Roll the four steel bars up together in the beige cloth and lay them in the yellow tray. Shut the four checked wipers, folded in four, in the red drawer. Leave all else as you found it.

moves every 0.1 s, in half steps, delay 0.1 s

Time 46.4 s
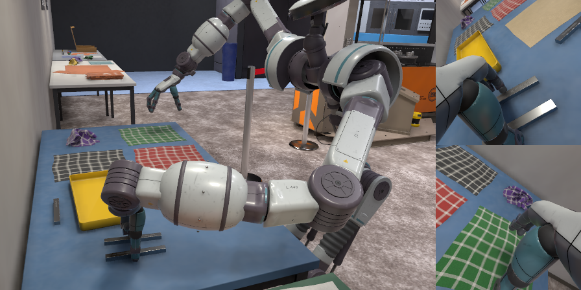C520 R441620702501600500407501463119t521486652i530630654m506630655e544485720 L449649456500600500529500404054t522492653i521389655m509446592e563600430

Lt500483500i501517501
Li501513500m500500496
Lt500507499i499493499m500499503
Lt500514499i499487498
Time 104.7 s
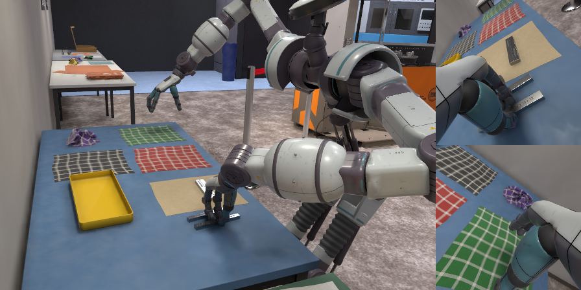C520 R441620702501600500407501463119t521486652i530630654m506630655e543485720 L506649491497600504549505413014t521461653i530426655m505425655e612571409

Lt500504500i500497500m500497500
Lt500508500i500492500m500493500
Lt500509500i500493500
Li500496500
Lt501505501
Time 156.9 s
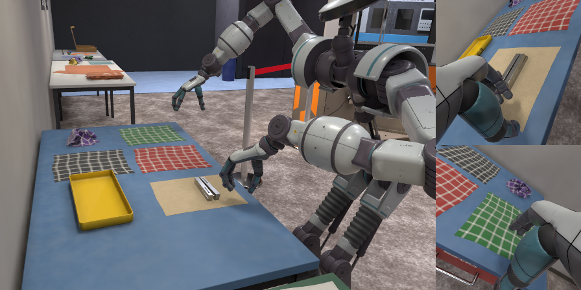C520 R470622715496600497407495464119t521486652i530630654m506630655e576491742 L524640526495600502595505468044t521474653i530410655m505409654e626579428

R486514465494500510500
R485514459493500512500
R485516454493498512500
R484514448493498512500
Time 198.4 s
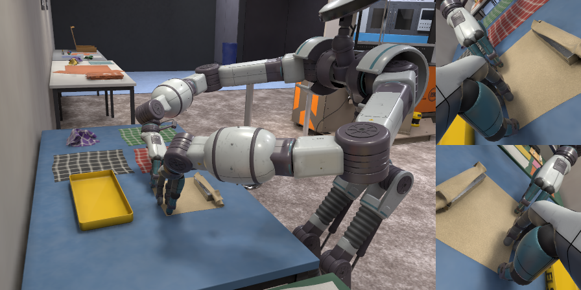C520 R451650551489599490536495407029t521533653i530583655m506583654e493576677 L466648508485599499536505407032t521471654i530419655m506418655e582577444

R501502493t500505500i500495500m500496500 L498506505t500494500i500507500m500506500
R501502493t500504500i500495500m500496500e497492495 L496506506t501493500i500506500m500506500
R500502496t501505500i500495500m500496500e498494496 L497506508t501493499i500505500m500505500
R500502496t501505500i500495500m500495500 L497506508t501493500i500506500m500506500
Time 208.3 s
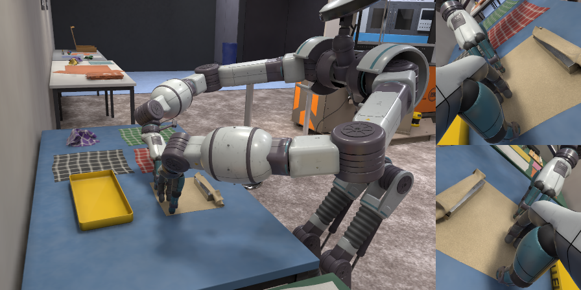C520 R454649550496600492536494407047t521524654i529591655m506591655e493575675 L467648511491600503536506407047t521477653i530409655m506410654e580578446

Rt500506500i500494500m500494500 L495510504i500505500m500505500
R499506494t501506500i500494500m500494500 L497508504t501495500i500505500m500505500
R501506493t501506500i500495500m500494500 L497508504i500505500
Rt500506500i500494500m500494500 L498508505t501495500i500505500m500505500
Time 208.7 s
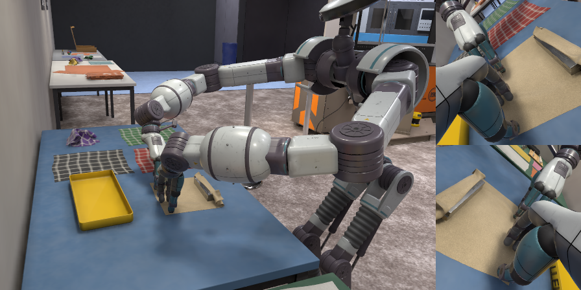C520 R454649549496600492536494407034t521529654i529584655m506584655e493575674 L466648511491600503536506407038t521474653i530416655m506416654e580578446

R500506496t500506500i500494500m500494500 L498510505t501494500i500505500m500505500
R502506495t500507500i500494500m500494500 L498510505i500505500m500505500
R502506495t501507500i501494500m500494500 L497510504t501493500i500505500m500505500
R500506496t501507500i501494500m500494500 L497510504t501493500i500505500m500505500
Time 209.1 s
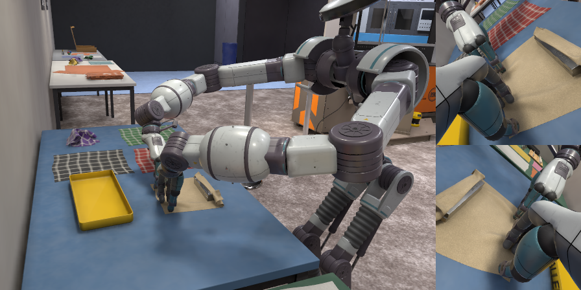C520 R455649548496600492536494407019t521536654i530576655m506575655e493576674 L466648512491600503536506407027t521470654i530423655m506423654e579578446

R499506494t501507499i500494499m500494499 L497510504t501493500i500505500m500505500
R501506493t500507499i500494499m500494499 L498510505t500492499i500505500m500505500
Rt500507500i500495500m500494500 L498510505t500492499i500505500m500505500
R502504495t500505500m500495500 L496508506t501493499i500505500m500505500
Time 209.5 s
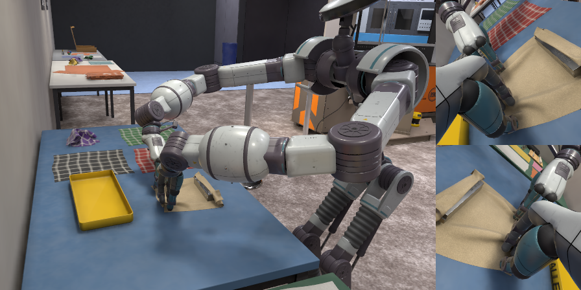C520 R455650547496600492536494407006t521543653i530570654m506569654e492576673 L466648513491600503536506407016t520464653i530428655m506428654e579578447

R502504495t500505500i500496500m500495500 Lt501494500i500506500m500505500
R501504493t500507500i500495500m500495500 L497508504t501495500i500506500m500505500
Ri500495500m500495500 L497508504t501495500i500506500m500505500
Rt500506500i500495500m500496500 Lt500494500i500506499m500505500
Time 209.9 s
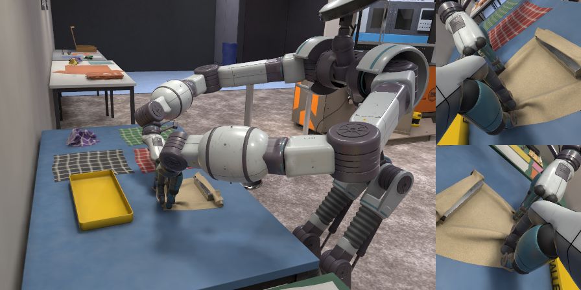C520 R455650546496600491536493407000t521549654i530565655m506563655e492576673 L465648514491600504536507407004t521459653i530435655m506434655e578578447

R499504498t501505499m500499499 L499508503t500494500i500505499m500505500
Rt502515495i499491497m500496498 Lt500494500
Rt503527490i499483493m501492496 Lt501493500
Rt505534484i498477489m501489494 Lt501492500
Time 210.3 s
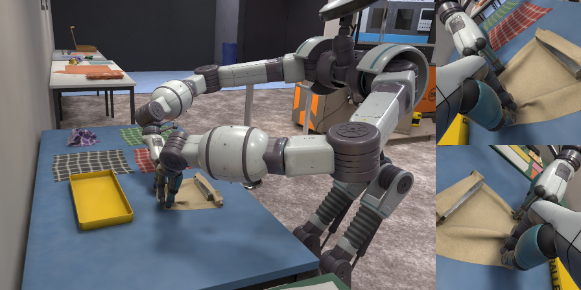C520 R455650546496600491536493407000t521552654i531563655m506560654e492576672 L465648514491600504536507407000t521456654i530437655m506439655e578578447

Rt505533485 Lt501491499
Ri497479490 Lt501489499
Ri497479490m502491495 Lt502483495i499511496m501504498
Lt503472489i499519492m501508496
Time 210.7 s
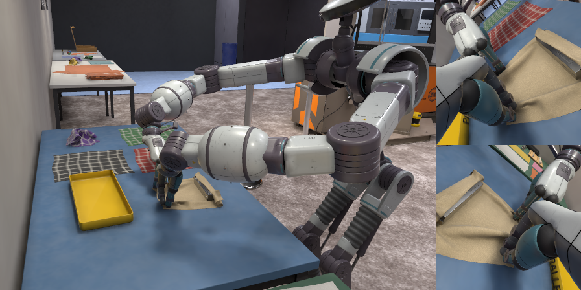C520 R455650546496600491536493407000t520554653i530563655m506560654e492576672 L465648514491600504536507407000t521452655i530436655m506439655e578578447

Lt505463483i498525489m501511494
Lm501511494
R498504501
L498508501500500500500
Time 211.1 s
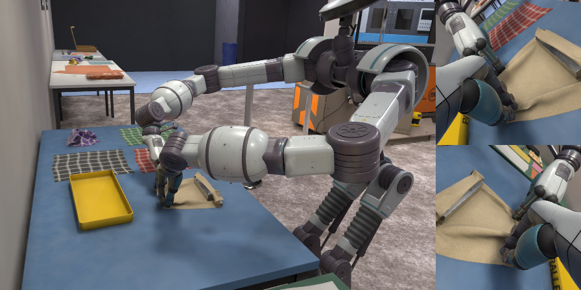C520 R455650546496600491536493407000t521554653i531563655m507560654e492576672 L465649514491600504536507407000t520450654i532438655m506439655e578578447

hold
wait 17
R498500501
R498496501e498490501
R498492501
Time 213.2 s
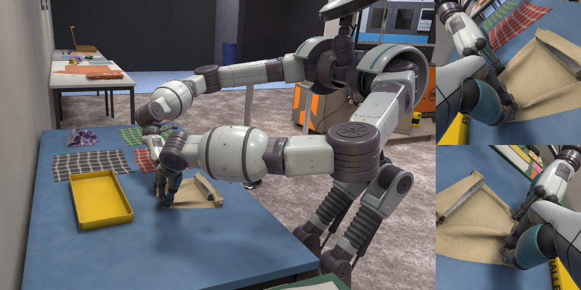C520 R455650546496600491536493407000t521554653i531563655m507560654e492575673 L465649514491600504536507407000t520450654i531438655m507438655e578578447

R498490501
R498492501
R498492501
Rt500498500i499502500m498505501
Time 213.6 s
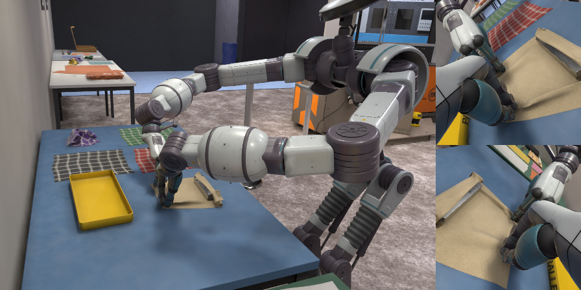C520 R455648546496600491536493407000t521554653i531563655m507560654e492574673 L465649514491600504536507407000t520450654i531438655m507438655e578578447

Rt500497500i500502500
Ri500502500m498505501
Rt500499499i500499499m499502500
Rt501502499
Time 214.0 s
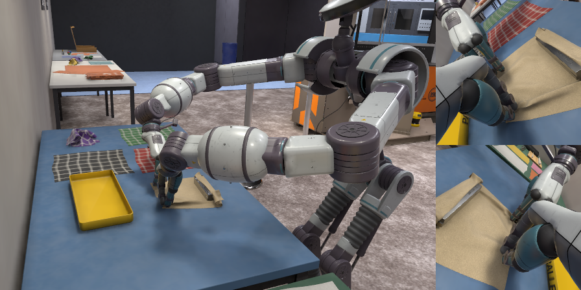C520 R455647546496600491536493407000t520551653i531566655m505565655e492574673 L465649514491600504536507407000t520450654i531438655m507438655e578578447

Rt501504498i500498499m500499499
R498500501502500499500t501494501i500507501m500508501
Rt501478502i500520502m500518501
R497498504502500499500t501474501i500527500m501523501
R497500504502500499500t500478499m501516499
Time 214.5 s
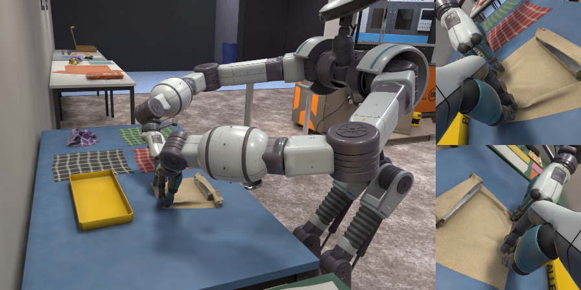C520 R455647547497600492536494407018t521539654i531578656m505577655e492574673 L465649514491600504536507407000t520450654i531438655m507438655e578578447

R497498504502500499500t500488499m501512499
R497500504502500499500t500495500i499503500
R497500504502500499500
R497500504502500499500i499500500
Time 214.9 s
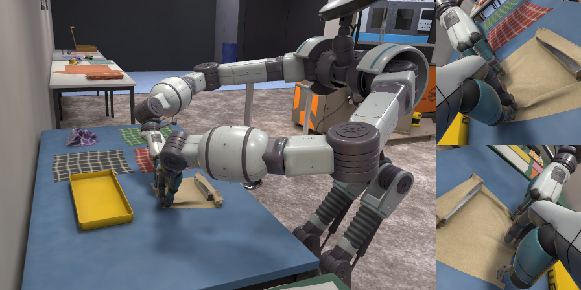C520 R455647548497600493536495407050t521522653i530593655m506592654e492573673 L465649514491600504536507407000t520450654i531438655m507438655e578578447

R496498502502500499500
R497498504504500498500
R497500504
R496500502503500501500
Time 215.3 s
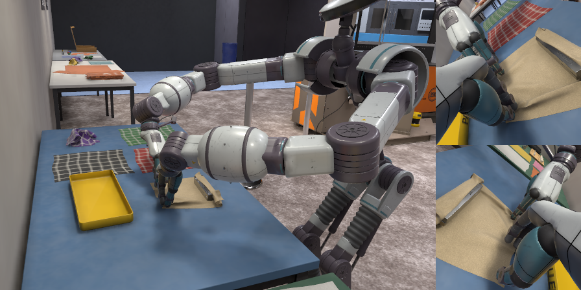C520 R454646549498600495536496407050t521522653i530593655m506593654e492573672 L465649514491600504536507407000t520450654i531438655m507438655e578578447

R497500504
R497498504502500499500 L499506498
R497500504
R496500502502500499500
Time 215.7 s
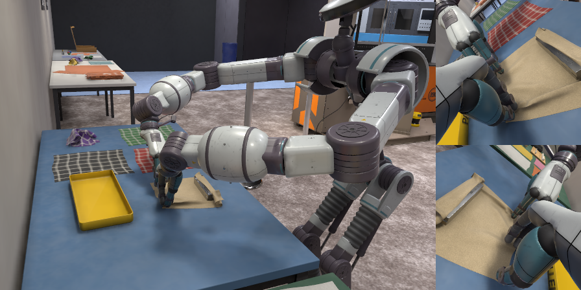C520 R454646549498600496536497407050t521522653i530593655m506593654e492572672 L465649514491600504536507407000t519450654i531439655m507438655e578578447

R498500501
R500500500
hold
hold
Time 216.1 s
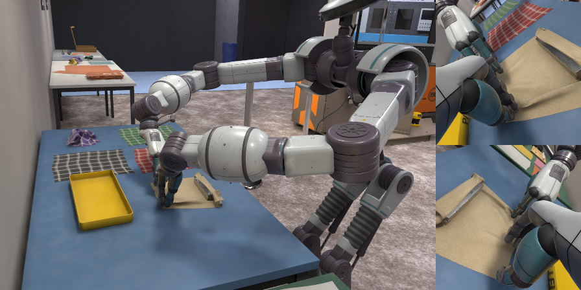C520 R454646550498600497536498407050t521522653i530593655m506593654e491572672 L465649514491600504536507407000t519450654i531439655m507438655e578578447

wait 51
R502506499
R504512498
R504514498
R503512496
